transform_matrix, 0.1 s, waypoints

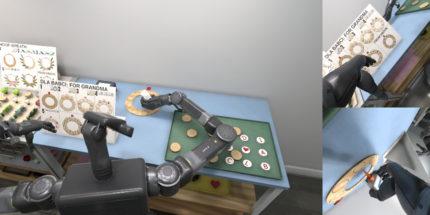R 634 -177 66, 87 42 -25, -49 80 -35, 38, tips 15 19 124, 20 72 125, 4 72 126, -13 71 121, -28 68 109. L 340 309 146, 3 -3 -100, -79 61 -4, 96, tips 15 12 123, 21 -106 124, 4 -106 125, -13 -107 122, -28 -104 102. Base. Camera -246 -168 880, 70 -7 -71, -11 -99 -1
right matrix: -0.054 -0.488 0.871 0.634 -0.428 0.799 0.421 -0.177 -0.902 -0.350 -0.252 0.066; gripper: 0.038; thumb: 0.015 0.019 0.124; index: 0.020 0.072 0.125; middle: 0.004 0.072 0.126; ring: -0.013 0.071 0.121; little: -0.028 0.068 0.109
left matrix: -0.607 -0.794 0.030 0.340 -0.795 0.606 -0.030 0.309 0.006 -0.042 -0.999 0.146; gripper: 0.096; thumb: 0.015 0.012 0.123; index: 0.021 -0.106 0.124; middle: 0.004 -0.106 0.125; ring: -0.013 -0.107 0.122; little: -0.028 -0.104 0.102
base: 0.000 0.000 0.000

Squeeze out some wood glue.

right matrix: -0.054 -0.488 0.871 0.634 -0.428 0.799 0.421 -0.177 -0.902 -0.350 -0.252 0.067; gripper: 0.023; thumb: 0.014 0.031 0.123; index: 0.021 0.065 0.124; middle: 0.004 0.069 0.125; ring: -0.012 0.070 0.122
left matrix: -0.606 -0.795 0.033 0.340 -0.796 0.605 -0.033 0.309 0.006 -0.047 -0.999 0.146
base: 0.001 -0.001 0.000
